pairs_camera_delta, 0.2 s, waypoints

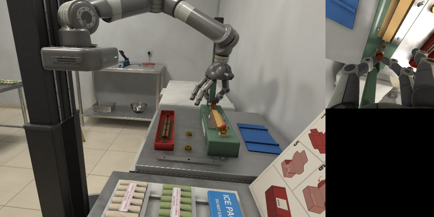R 242 -47 960, -8 90 44, -97 3 -24, 10, tips 0 -18 176, 30 95 176, 0 15 178, -30 95 176. Base. Camera 366, 3 -95 -32

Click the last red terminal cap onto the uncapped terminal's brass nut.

position x=+0 y=+2 z=+1 grip=-10 thumb thumb_x=+0 thumb_y=+20 thumb_z=-10 index index_x=+0 index_y=+6 index_z=-3 middle middle_x=+0 middle_y=-30 middle_z=-16 ring ring_x=+0 ring_y=+7 ring_z=-3 | base forward=+0 left=+0 turn_left=+0.0
